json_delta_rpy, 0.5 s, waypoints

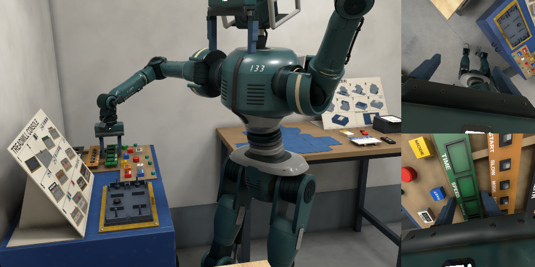R 297 -523 929, 0 0 -100, 82 -58 0, 55. L 379 172 1385, 0 0 -100, 0 -100 0, 110. Base. Camera 1128 798 1472, -68 -67 -30, -70 72 -2

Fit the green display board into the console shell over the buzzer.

{"right": {"position": {"x": 0.0, "y": 0.1, "z": 0.2}, "rotation": {"roll": 0.0, "pitch": -0.1, "yaw": 0.0}, "grip": 0.38}, "left": {"position": {"x": -0.1, "y": 0.1, "z": 0.0}}}
